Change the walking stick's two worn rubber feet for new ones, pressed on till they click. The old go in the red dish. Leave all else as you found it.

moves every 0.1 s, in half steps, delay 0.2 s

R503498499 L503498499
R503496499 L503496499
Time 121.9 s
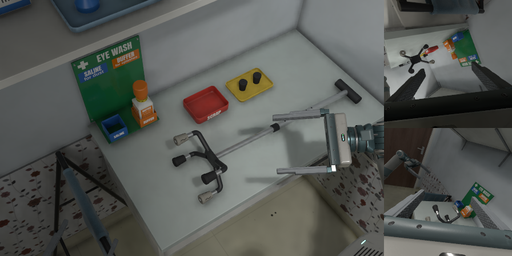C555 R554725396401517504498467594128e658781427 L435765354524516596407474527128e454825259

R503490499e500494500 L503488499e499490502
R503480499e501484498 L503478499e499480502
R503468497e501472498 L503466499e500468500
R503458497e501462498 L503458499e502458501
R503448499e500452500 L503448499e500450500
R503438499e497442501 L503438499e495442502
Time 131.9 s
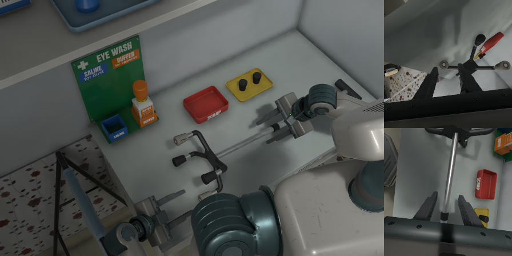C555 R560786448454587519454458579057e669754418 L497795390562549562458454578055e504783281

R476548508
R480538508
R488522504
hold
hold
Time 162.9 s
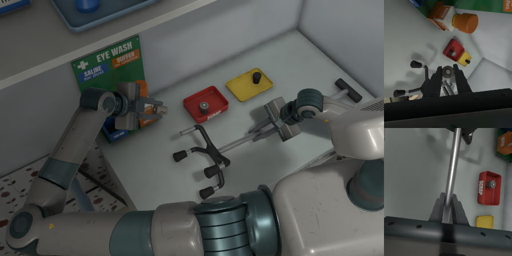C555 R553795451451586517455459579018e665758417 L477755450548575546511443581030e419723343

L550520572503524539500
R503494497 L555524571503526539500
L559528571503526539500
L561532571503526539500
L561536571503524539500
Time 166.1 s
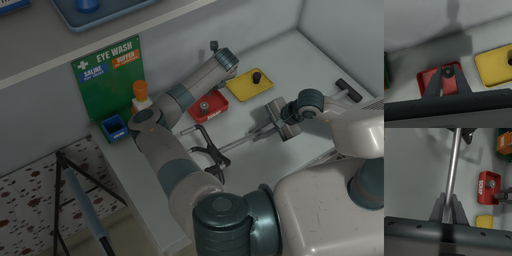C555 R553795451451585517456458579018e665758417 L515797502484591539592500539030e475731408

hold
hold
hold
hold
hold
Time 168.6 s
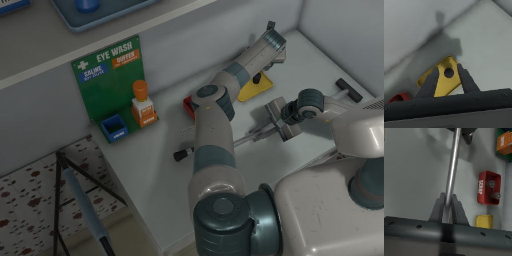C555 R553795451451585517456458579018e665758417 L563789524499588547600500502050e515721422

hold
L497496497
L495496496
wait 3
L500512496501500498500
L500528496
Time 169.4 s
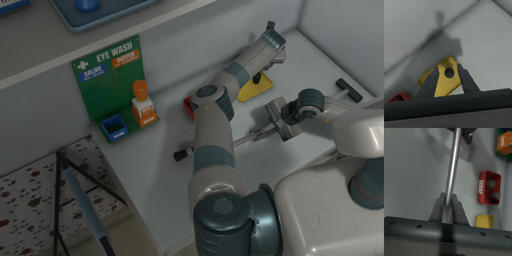C555 R553795451451585517456458579018e665758417 L562789524499588547600500502050e515721422

L500544494
L500550496
L500550496
L498542495
L500524496500502500500
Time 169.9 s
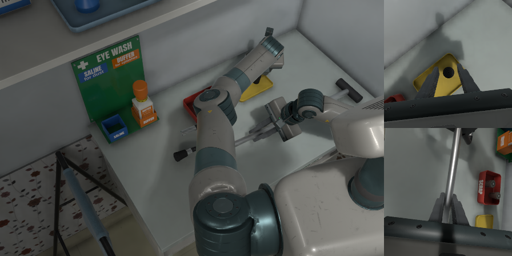C555 R553795451451585517456458579018e665758417 L562797524500588547600500502050e517724421

hold
hold
L498498495500500500474
hold
hold
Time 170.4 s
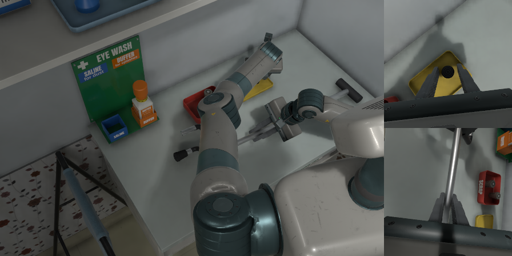C555 R553795451451585517456458579018e665758417 L563801524500589546600500501038e520726420

hold
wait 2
L498476495500500500497
L496452494501498498500
L485424482498494493500e446476508
L471414464497488486497e411480504
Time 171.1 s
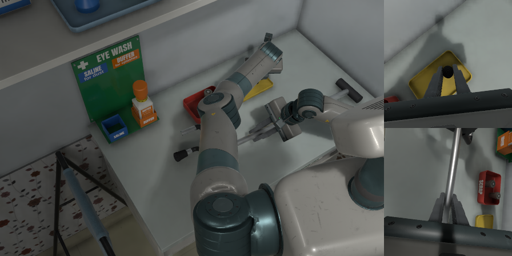C555 R553795451451585517456458579018e665758417 L563801524500589546600500501026e519726420

L450422443494480476497
L440440427492474469497
L430448417492472465497
L428446412492470465497
L427438409492470465497
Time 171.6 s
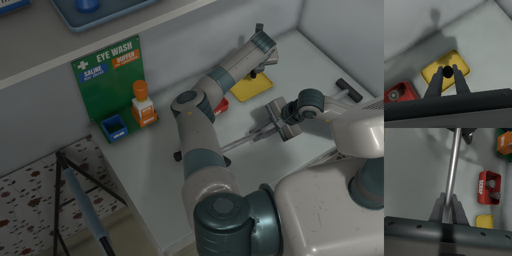C555 R553795451451585517455458579018e665758417 L556786516505589545599488511026e499724419

L428434407490470464497
L427428409490472464497e386510439
L428428407490472464500e392506435
L429424408492472465497
L431424409491472467500
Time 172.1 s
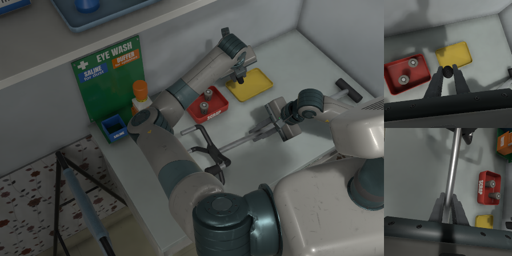C555 R553795451451585517455458579018e665758417 L539772496521589542586463536026e466730405

L431424409491472467500
L431424409489472466500
L429426408490472464500
L429428408490472464500
L429432408492470465500
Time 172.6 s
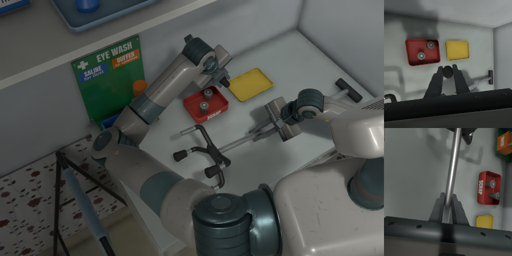C555 R553795451451585517455458579018e665757416 L525757479532585542567448553026e450730392

L431438409492470465500
L435446410490470464497
L436452413490470464500e431486387
L439464416490470464500
L440474418492472465500
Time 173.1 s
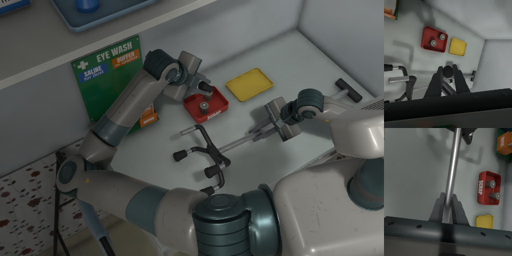C555 R553795451451585517455458579018e665757416 L509744460544578545539438568026e433730371

L445488422492472465500
L448500428492472465500
L453518431492470465500
L453532436492470465500
L457552442492470465500e470436367
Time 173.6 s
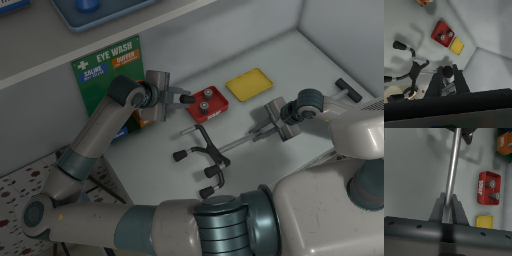C555 R553795451451585517455458579018e665758416 L495740442553567552503438578026e418725336

L462570448492472465500e475428382
L466590453491472467500e484438405
L470600459493472468500e498470429
L478592468494476475500e507504447
L485574477496482482500
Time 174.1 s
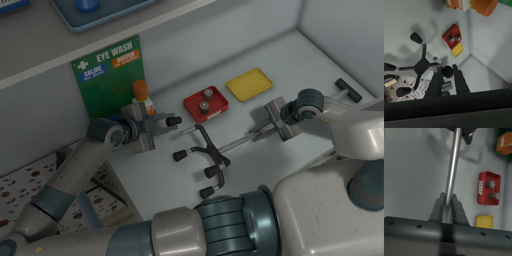C555 R553795450451585517455458579018e665758416 L487752432557557559473446579026e413714314

L492544486497490490500
hold
hold
hold
hold
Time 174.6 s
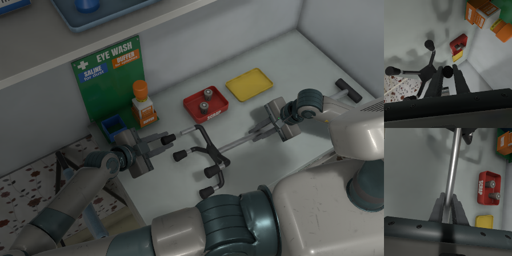C555 R553795451451585517456458579018e665758417 L483766427557552564456453577026e414714306

L501496496500500500500
hold
L506498500
L514502507
L520502514501502498500
L524504517
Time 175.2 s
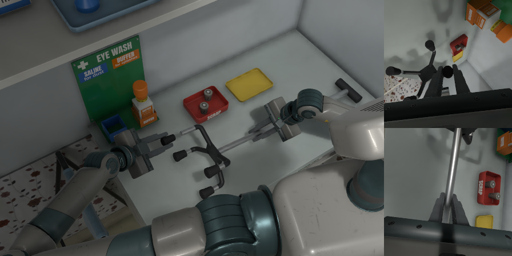C555 R553795451451585517456458579018e665758417 L483766427557552564456453577026e414714306

L524502517
L523502513
L525500513
L527500514
L531502515
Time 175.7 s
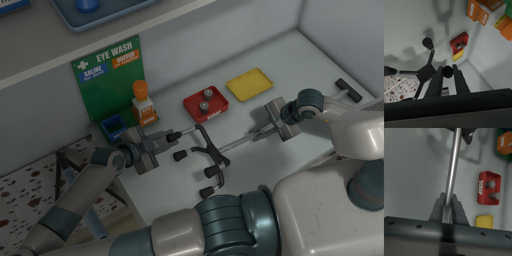C555 R553795451451585517456458579018e665758417 L488768431558551563457453577026e417723310

L535502515500502500506
L527500514500500500506
L516498508500500500506
L508498501500500500506
hold
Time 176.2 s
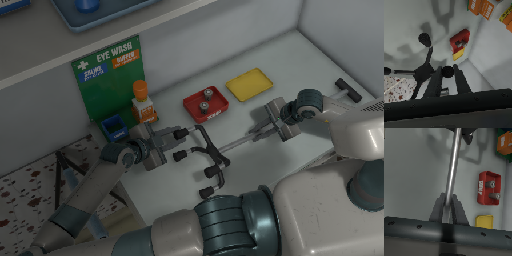C555 R553795451451585517455458579018e665758417 L493768435558551563457453577030e419730314

L501496496502500501506
hold
hold
hold
hold
L503498497500500500506
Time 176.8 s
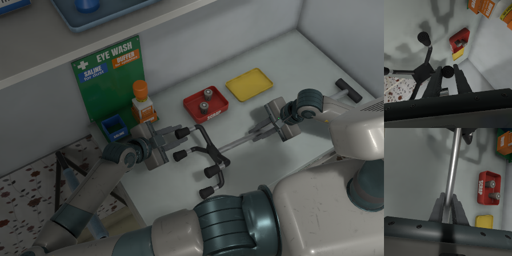C555 R553795451451585517456458579018e665758417 L493768435558551564457453577031e419730314

L505500498
L507500498
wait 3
L511498504500500500490
L522500510
L532502516
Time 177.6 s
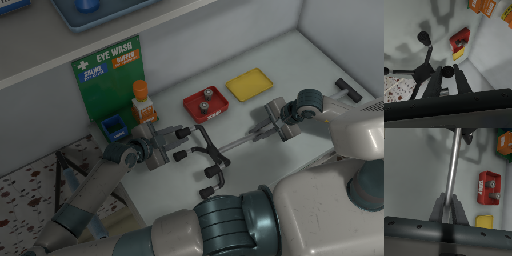C555 R553795451451585517455458579018e665758417 L494769435558551564457453577031e420731314

L540502519
L544504520
L548504520
L545504517
hold
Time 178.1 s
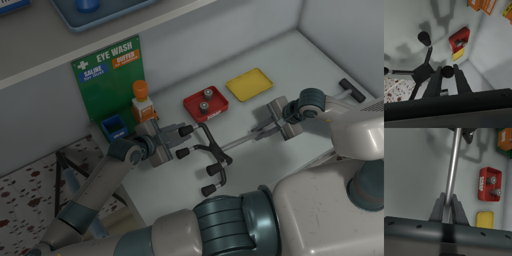C555 R556795453453586519457459580018e667757416 L497769438557552564457453577030e422736319

hold
hold
L519500494
L506498485
L489496477
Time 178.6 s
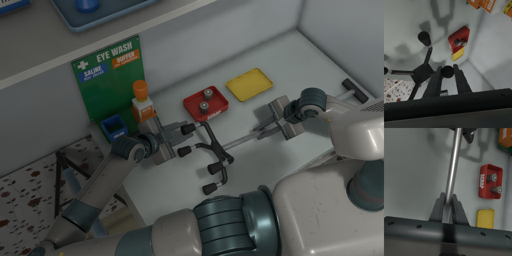C555 R557795453454587520457459580018e667757416 L498769439557552564457452577030e423737320

L482496474
L485496482
hold
hold
hold
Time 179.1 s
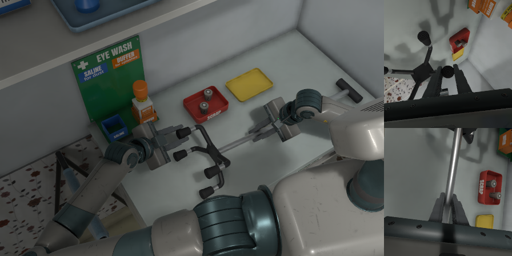C555 R552795450453586518455459579018e664758417 L494769435557551564456453577030e420731315

L501498496500502500518
hold
hold
hold
L501496496
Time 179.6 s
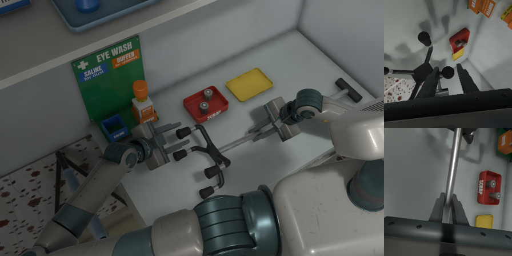C555 R553795451452586518455459579018e664758417 L494769435558551564457453577048e420731314

R503494499499500504500 L490494488
L472492479500500500504
L443490464
R501496496 L420486458500500500512
R500504496500500500500 L401484462
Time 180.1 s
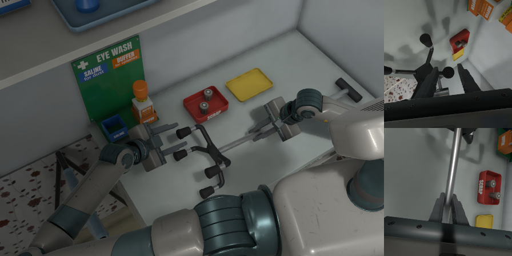C555 R553795451452586518455459579018e665757417 L491768433558551564457453577052e419728313

R498512493501500496500 L397484473500500500506
R496520492502500494500 L412486485
R496520494502500494500 L433488490
R498512495502500494500 L462492493
R500502496 L485494494
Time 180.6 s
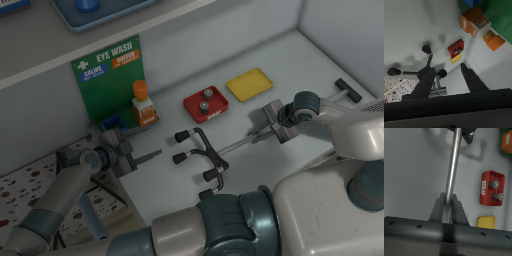C555 R552798450454587518454459579018e663758417 L470766427558551563457454577070e414711304

hold
hold
hold
R503500499501500498537
hold
hold
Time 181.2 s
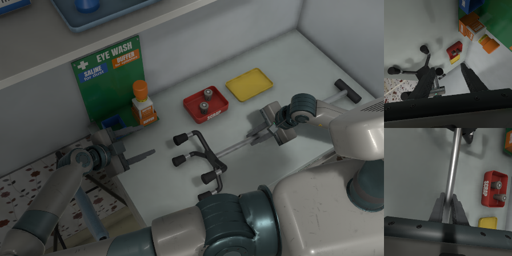C555 R551799450456588519454460579018e662759417 L467765427558551563457453577070e414710302

hold
R508490496
R518470492
R531442484500500500503
R545412476
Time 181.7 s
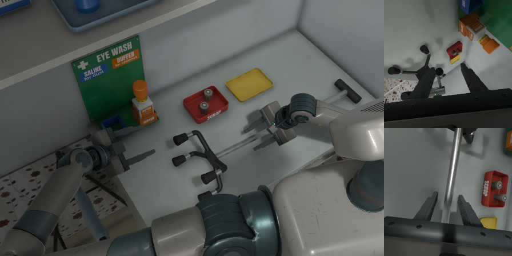C555 R552799450456588519453460579055e662759417 L467765427558551563457453577070e414710302

R557396466500500500508
R562388454
R558398453498500499504
R547418458498498499500
R534444472e514480509
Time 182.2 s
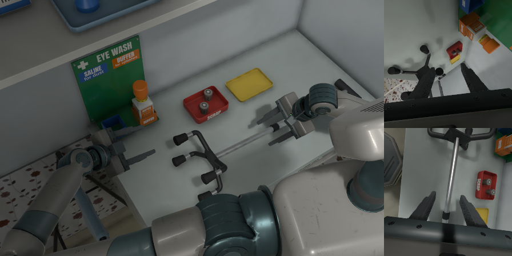C555 R562779443456588519454460579070e669752420 L467765427558551563457453577070e414710302

R519470483e506492502
Re500498500
hold
hold
hold
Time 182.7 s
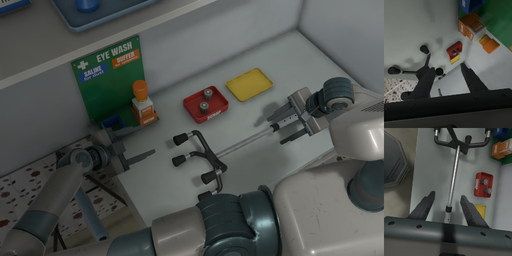C555 R567770439456588518453460579070e673748422 L467765427558551563457453577070e414710302

hold
hold
hold
R504500500
hold
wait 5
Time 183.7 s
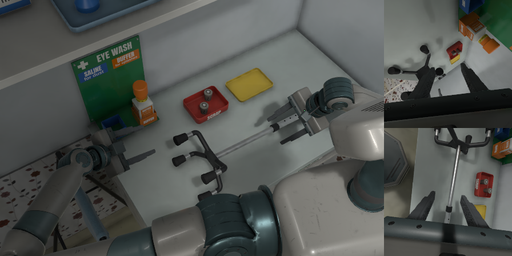C555 R567770439456588518453460579070e673748422 L467765427558551563457453577070e414710302

hold
hold
hold
hold
hold
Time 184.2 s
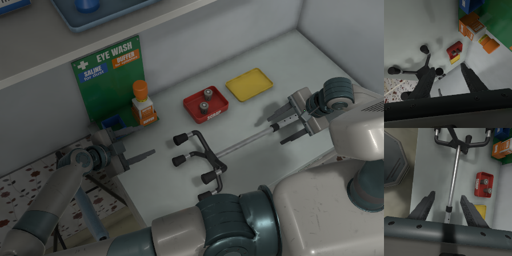C555 R567771439456588518453460579070e673748422 L467765427558551563457453577070e414710302

done
